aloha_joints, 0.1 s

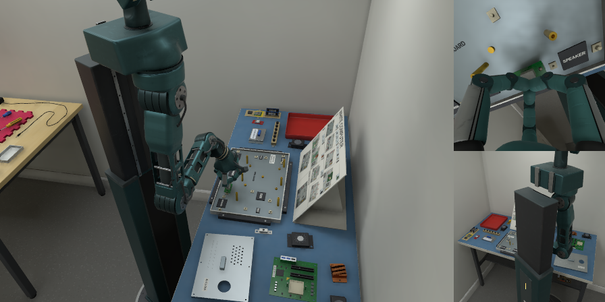R joints -110 -14 119 -29 -77 -133, 39 264 48, 0 1 -100, -45 -89 -1, 0, tips 0 -7 136, 6 4 135, -8 5 136. Torso joints 751. Base. Camera 786 -492 1043, -55 56 -62, 74 67 -5
[-1.924, -0.249, 2.077, -0.510, -1.337, -2.323, 0.00, 0.000, -0.007, 0.136, 0.006, 0.004, 0.135, -0.008, 0.005, 0.136, 0.751, 0.000, 0.000, 0.000]

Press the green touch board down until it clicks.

[-1.923, -0.240, 2.127, -0.503, -1.389, -2.354, 0.00, 0.000, -0.001, 0.132, 0.000, 0.000, 0.131, 0.000, 0.000, 0.131, 0.751, 0.000, 0.000, 0.000]
